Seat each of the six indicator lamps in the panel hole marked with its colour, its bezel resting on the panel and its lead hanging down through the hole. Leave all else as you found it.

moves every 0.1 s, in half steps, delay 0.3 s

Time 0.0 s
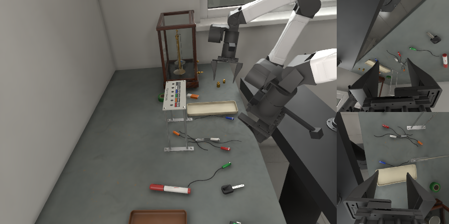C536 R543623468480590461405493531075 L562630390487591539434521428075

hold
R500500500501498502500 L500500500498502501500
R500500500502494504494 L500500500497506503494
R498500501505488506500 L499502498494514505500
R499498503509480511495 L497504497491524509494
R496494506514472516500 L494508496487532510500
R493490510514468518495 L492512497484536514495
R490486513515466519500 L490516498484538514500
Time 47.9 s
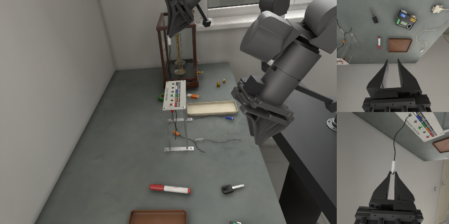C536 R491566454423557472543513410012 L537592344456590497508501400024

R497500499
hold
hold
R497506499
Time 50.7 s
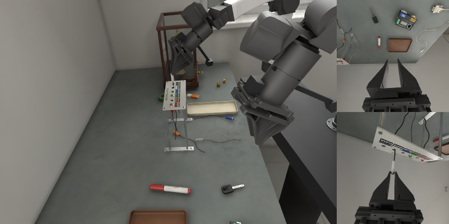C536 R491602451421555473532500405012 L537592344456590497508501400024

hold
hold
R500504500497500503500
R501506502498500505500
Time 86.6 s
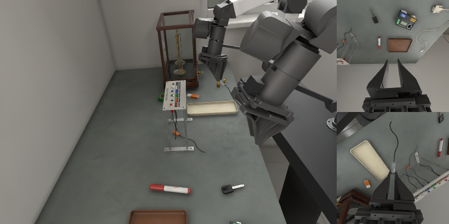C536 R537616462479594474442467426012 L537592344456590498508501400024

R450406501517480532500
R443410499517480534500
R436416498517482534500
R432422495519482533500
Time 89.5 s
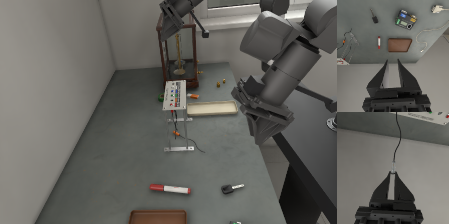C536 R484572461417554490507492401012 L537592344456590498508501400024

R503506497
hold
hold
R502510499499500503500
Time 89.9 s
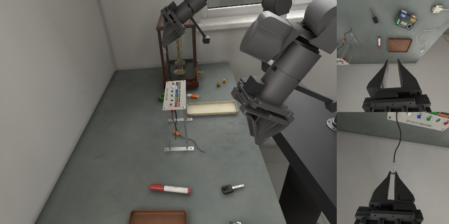C536 R485577460417554490507492401012 L537592344456590498508501400024

R504524500500498504500
R509550509502498505500
R511574515503496507500
R516592511503496507500
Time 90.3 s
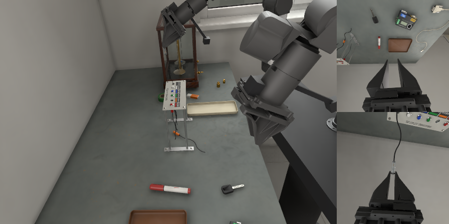C536 R485578460417554489508492401012 L537592344456590498508501400024

R518594501501496508500
R516586491501496506500
R511572486502498505500
R505550487502498504500
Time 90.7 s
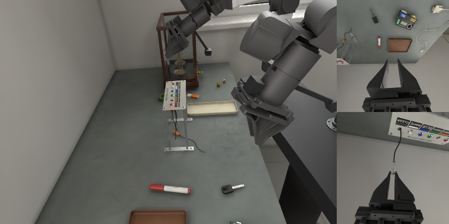C536 R487590462415551489510494401012 L537592344456590498508501400024

R503530492502498504500
R499514498
R500508500
hold
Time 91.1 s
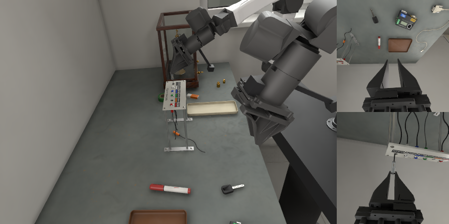C536 R490604459413548488511495401012 L537592344456590498508501400024

hold
hold
hold
R500502500501500502500
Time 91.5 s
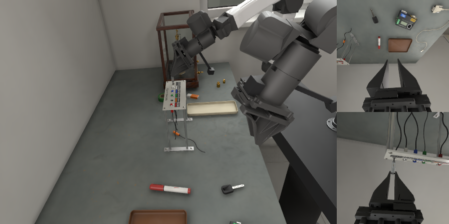C536 R490606459413548487512495401012 L537592344456590498508501400024

R502504499
R502504499500500504500
R502502499
R503506501
R501508502
R498510501
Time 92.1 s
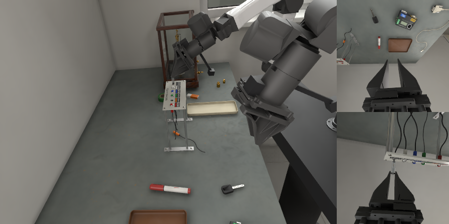C536 R490607459413547487512495401012 L537592344456590498508501400024

R500510500
R504514500
R507516501
R504518500
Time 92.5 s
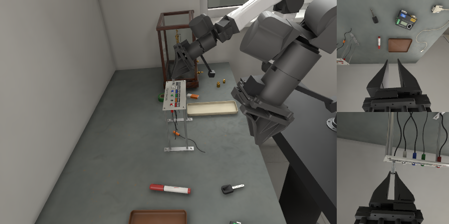C536 R490608459412546487512495401012 L537592344456590498508501400024

R501520502
R500516500
hold
hold
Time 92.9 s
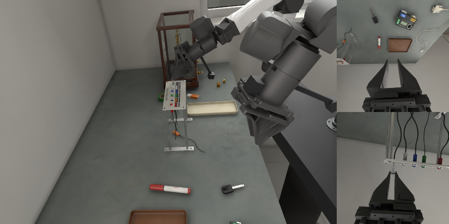C536 R490610459411544487512495401012 L537592344456590498508501400024

hold
R501510502
R501516502
R500520500
R500518500500500500500
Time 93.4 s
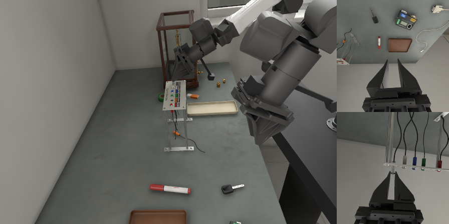C536 R490612459412545487512495401012 L537592344456590498508501400024

R501512497
hold
hold
R501504502499500498510
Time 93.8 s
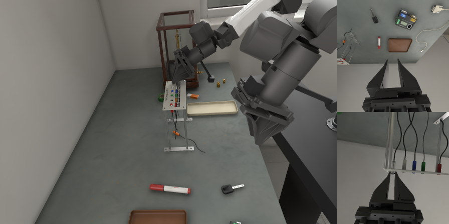C536 R490615459412546487512496401012 L537592344456590498508501400024

hold
hold
hold
hold
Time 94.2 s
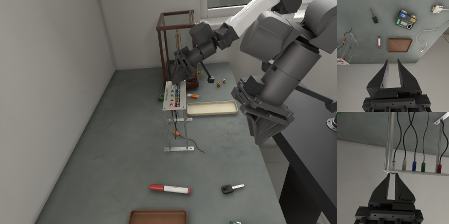C536 R490615459412545487512495401022 L537592344456590498508501400024

hold
R508496499498502496500
R523488496497504493500
R546478490492508486500
R569476478488512479500
R588490461486518473500
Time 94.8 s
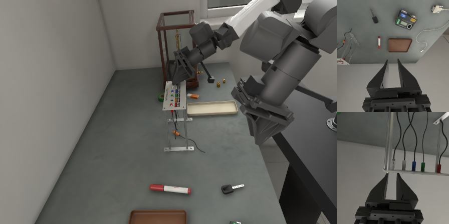C536 R490614459412546487512495401022 L537592344456590498508501400024

R595514449486520469503
R590538438487522471500
R578556430490522472500
R566570427491522475500
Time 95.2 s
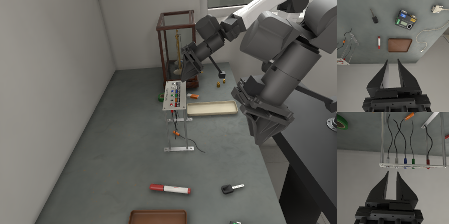C536 R502611455417555490504487401022 L537592344456590498508501400024

R558578428494524476500
R550586425496524477500
R540590423499526478500
R524592421502528479500
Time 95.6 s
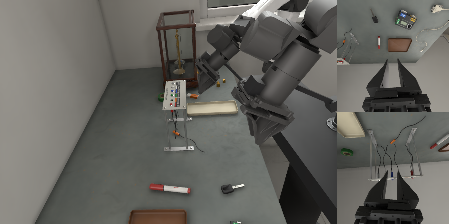C536 R517620442428569496487480403025 L537592344456590498508501400024

R506590425504532479500
R484584430507534481500
R468576438511536484500
R455560454515536489500
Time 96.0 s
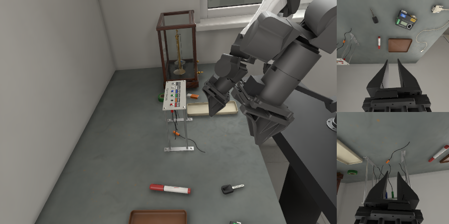C536 R524637427438578506469482407025 L537592344456590498508501400024

R452548471516534493500
R457538487516528497500
R468532497513520501500
R480526505510514502500
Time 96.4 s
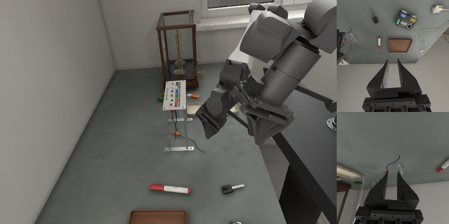C536 R519651415450583523447491416025 L537592344456590498508501400024

R491520504508510503500
R497512503
hold
hold
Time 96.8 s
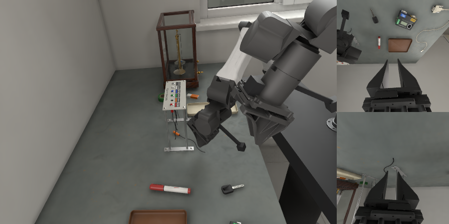C536 R512657414455581537435499424025 L537592344456590498508501400024

R500512500
R502522499500500500497
R503530501
R503532501501502502497
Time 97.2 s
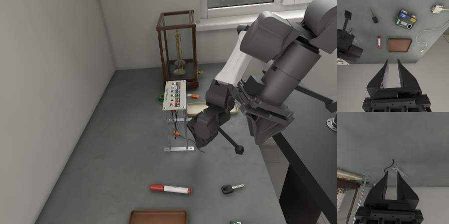C536 R512658414455580540433499425025 L537592344456590498508501400024

R500530500
R497522499500500500497
R499514498
R501512497500500500497
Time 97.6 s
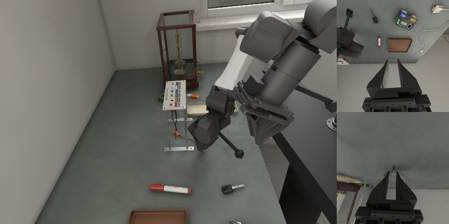C536 R513664414455580540433500426019 L537592344456590498508501400024

hold
R504510498497500499497
R504510498497500497500
R504512498497500497497
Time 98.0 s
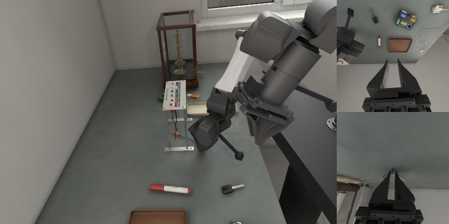C536 R512665414454579541433499426013 L537592344456590498508501400024

hold
hold
hold
hold
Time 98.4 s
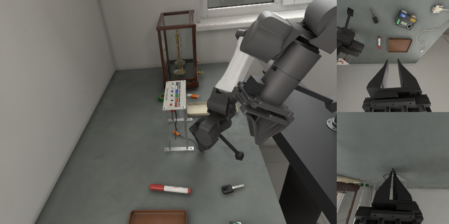C536 R512665414453579541433499425004 L537592344456590498508501400024

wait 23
R503510497497502497497
hold
hold
hold
hold
hold
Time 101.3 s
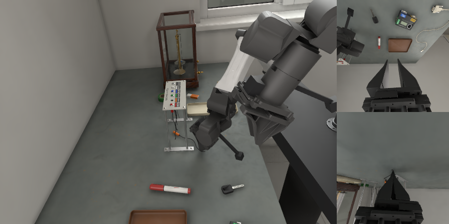C536 R512665414454579541433499426000 L537592344456590498508501400024

hold
hold
hold
hold
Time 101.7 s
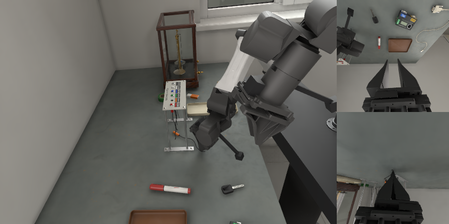C536 R512665414454579541433499426000 L537592344456590498508501400024

hold
hold
hold
hold
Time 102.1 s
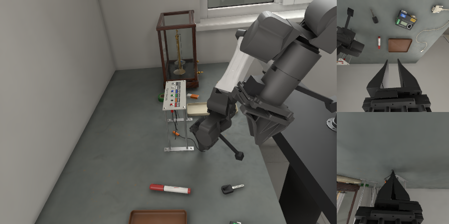C536 R512665414454579541433499426000 L537592344456590498508501400024

hold
hold
hold
hold
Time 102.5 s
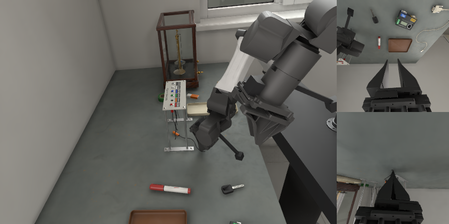C536 R512665414454579541433499426000 L537592344456590498508501400024

hold
hold
hold
hold
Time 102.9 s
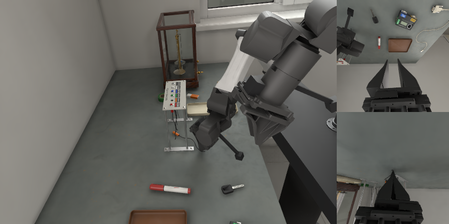C536 R512665414454579541433499426000 L537592344456590498508501400024

hold
hold
hold
hold
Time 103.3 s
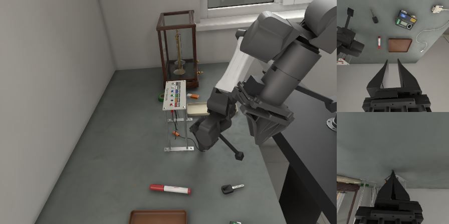C536 R512665414454579541433499426000 L537592344456590498508501400024

hold
hold
hold
hold
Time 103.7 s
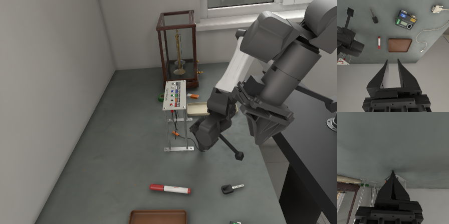C536 R512665414454579541433499426000 L537592344456590498508501400024

hold
hold
hold
hold
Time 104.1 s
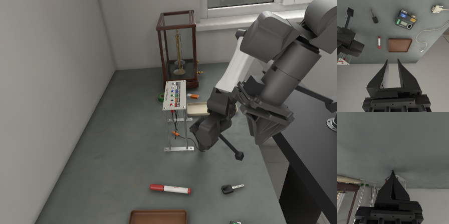C536 R512665414454579541433499426000 L537592344456590498508501400024

hold
R503502497
R503494497498500496516
R503490497
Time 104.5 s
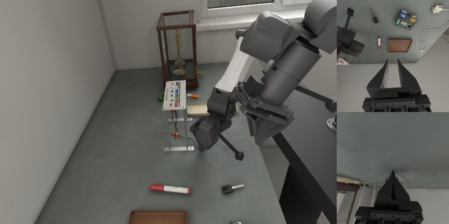C536 R512665414454579541433499426000 L537592344456590498508501400024

R505488498
R504490498
hold
hold
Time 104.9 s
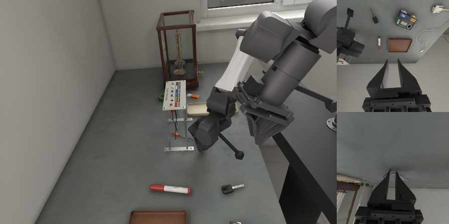C536 R512663414454579541433500425016 L537592344456590498508501400024

hold
hold
hold
hold
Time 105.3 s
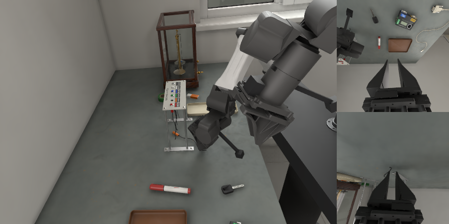C536 R512662414454579541433500426016 L537592344456590498508501400024

hold
hold
hold
hold
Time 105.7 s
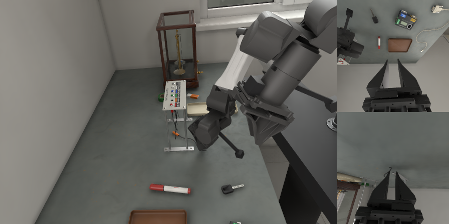C536 R512662414454579541433500426016 L537592344456590498508501400024

hold
hold
hold
hold
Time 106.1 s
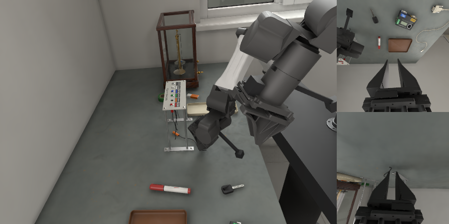C536 R512662414454579541433500426016 L537592344456590498508501400024

hold
hold
hold
hold
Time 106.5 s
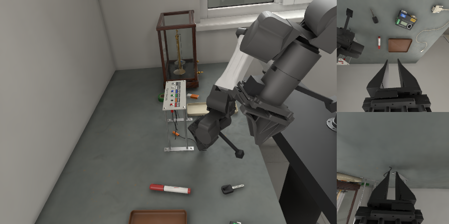C536 R512662414454579541433500426016 L537592344456590498508501400024

hold
hold
hold
hold
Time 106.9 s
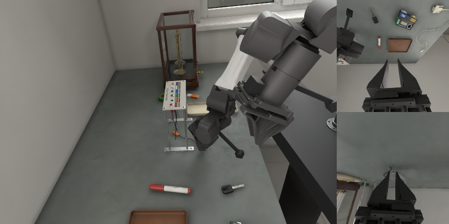C536 R512662414454579541433500426016 L537592344456590498508501400024

hold
hold
hold
hold
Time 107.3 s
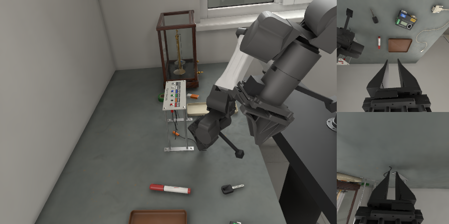C536 R512662414454579541433500426016 L537592344456590498508501400024

hold
hold
hold
hold
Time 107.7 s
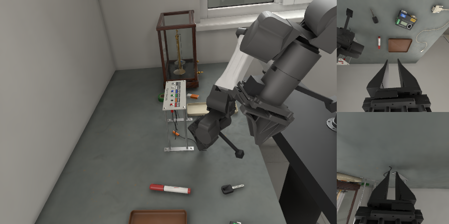C536 R512662414454579541433500426016 L537592344456590498508501400024

hold
hold
hold
hold
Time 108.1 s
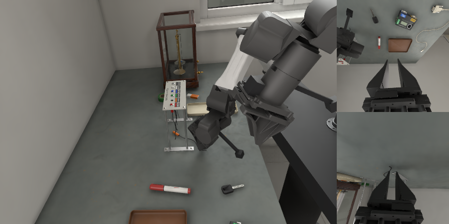C536 R512662414454579541433500426016 L537592344456590498508501400024

hold
hold
hold
hold
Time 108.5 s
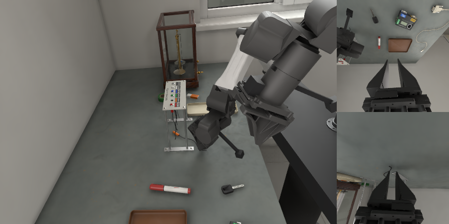C536 R512662414454579541433500426016 L537592344456590498508501400024

hold
hold
hold
hold
